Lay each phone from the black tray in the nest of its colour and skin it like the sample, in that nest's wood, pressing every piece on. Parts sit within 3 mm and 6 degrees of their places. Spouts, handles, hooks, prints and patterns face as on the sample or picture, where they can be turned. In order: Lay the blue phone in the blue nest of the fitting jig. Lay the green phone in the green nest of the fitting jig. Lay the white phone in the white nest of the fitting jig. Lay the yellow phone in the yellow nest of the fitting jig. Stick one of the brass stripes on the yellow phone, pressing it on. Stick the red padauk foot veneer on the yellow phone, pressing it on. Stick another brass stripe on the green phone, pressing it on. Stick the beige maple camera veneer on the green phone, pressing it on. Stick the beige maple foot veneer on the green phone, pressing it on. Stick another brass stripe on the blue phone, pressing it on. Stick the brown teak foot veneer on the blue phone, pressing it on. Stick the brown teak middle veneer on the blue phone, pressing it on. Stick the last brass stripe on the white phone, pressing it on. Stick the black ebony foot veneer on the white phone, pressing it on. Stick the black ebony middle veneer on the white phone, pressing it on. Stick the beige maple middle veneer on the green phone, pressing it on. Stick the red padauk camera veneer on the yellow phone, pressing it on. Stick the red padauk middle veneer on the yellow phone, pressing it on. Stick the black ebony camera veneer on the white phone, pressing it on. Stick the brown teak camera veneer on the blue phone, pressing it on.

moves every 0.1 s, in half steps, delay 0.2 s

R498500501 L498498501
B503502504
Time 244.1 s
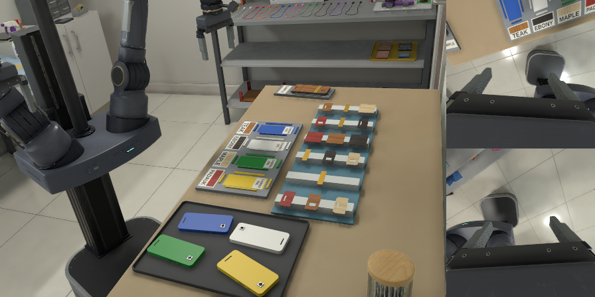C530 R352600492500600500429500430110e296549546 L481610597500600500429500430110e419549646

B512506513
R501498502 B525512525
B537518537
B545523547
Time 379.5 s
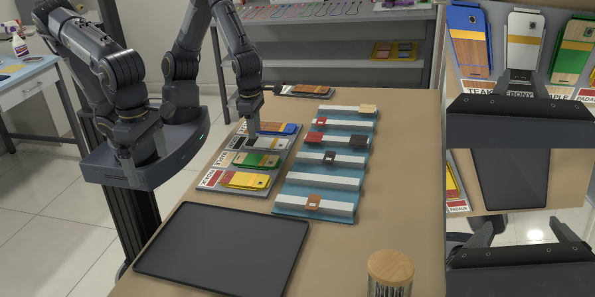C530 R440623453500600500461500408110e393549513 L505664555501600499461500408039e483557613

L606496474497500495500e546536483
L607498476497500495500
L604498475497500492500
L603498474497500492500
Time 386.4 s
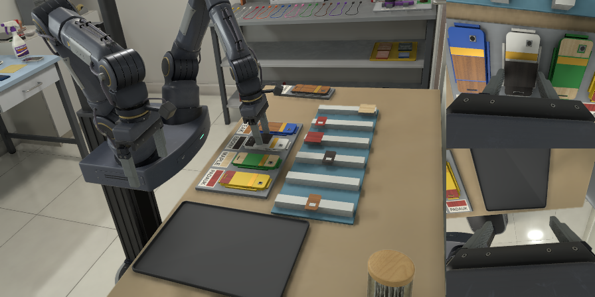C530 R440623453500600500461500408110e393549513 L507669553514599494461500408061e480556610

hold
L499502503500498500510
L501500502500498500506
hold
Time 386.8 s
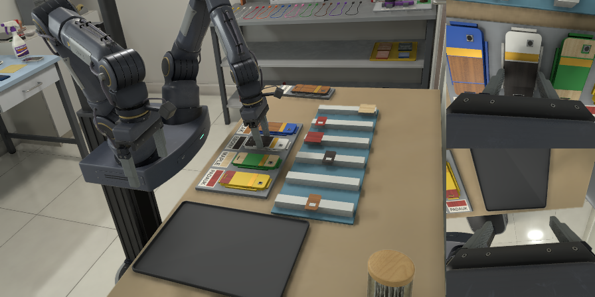C530 R440623453500600500461500408110e393549513 L507672553514599494461500408061e480557608

hold
hold
L497494502503502508500
L497488502506502515500
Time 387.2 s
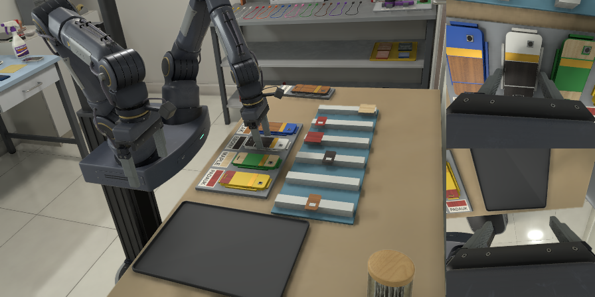C530 R440623453500600500461500408110e393549513 L508672553514599494462500408067e481557608

L499490503508500519500
L499494503508500519500
L498496501506500513500
hold
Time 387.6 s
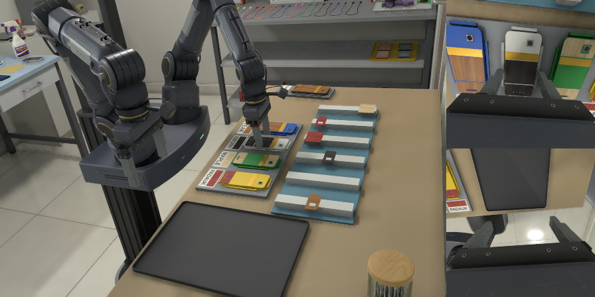C530 R440623453500600500461500408110e393549513 L507670553504600498461500408067e486560609

hold
L498500504499500498472
hold
hold
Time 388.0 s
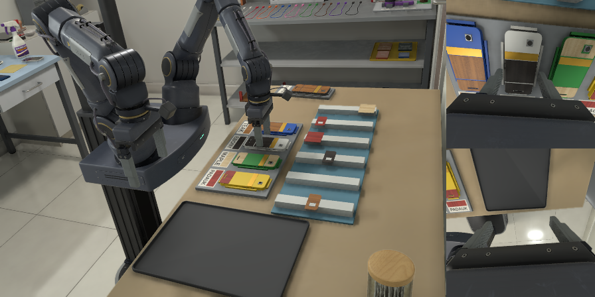C530 R440623453500600500461500408110e393549513 L507670553500600500461500408067e486560609

hold
hold
hold
hold
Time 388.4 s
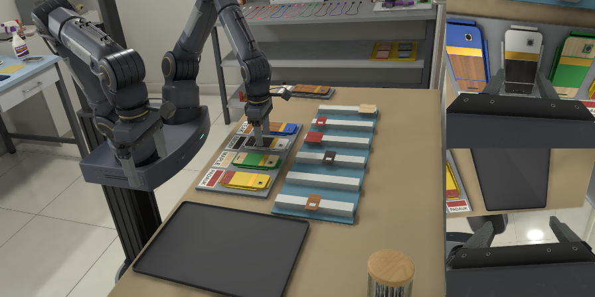C530 R440623453500600500461500408110e393549513 L507670553500600500461500408048e486560609

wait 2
L499506503
L499510503
L499510503
L499506503
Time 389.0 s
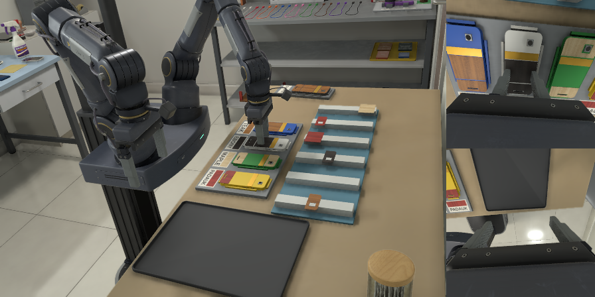C530 R440623453500600500461500408110e393549513 L507671553500600500461500408039e486561608

L499504503
L499504503
L499506503
L499508503
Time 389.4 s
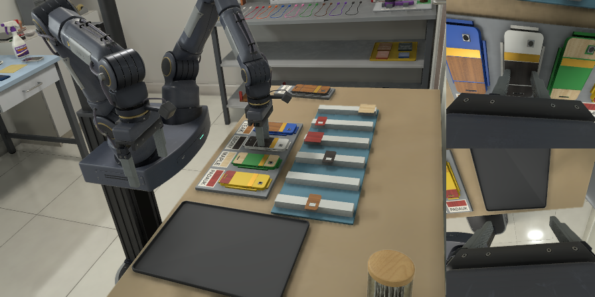C530 R440623453500600500461500408110e393549513 L507672553500600500461500408039e487561608

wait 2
L499494503
L502480503
L514462507
L534454515499500498534
L564464527
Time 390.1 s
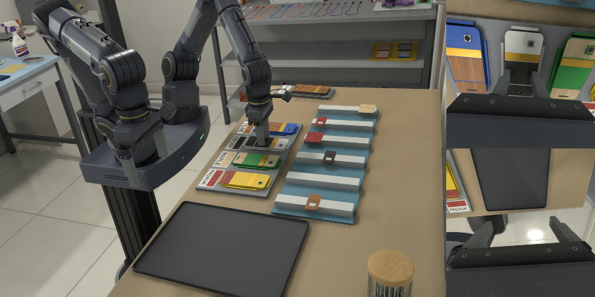C530 R440624453500600500461500408110e393549513 L508670553500600500461500408039e486560610

L591478535499500498500
L602490540499500498500
L605496540498500497500
L605498540
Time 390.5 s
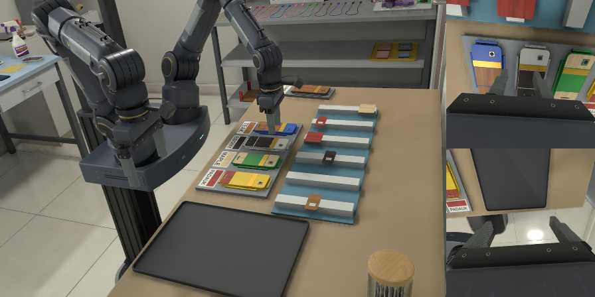C530 R440623453500600500461500408110e393549513 L520663558501600499461500408055e489560615

L602500540499500496500
L602500540499500496500
L605498540499500496500
L603498539498500497500
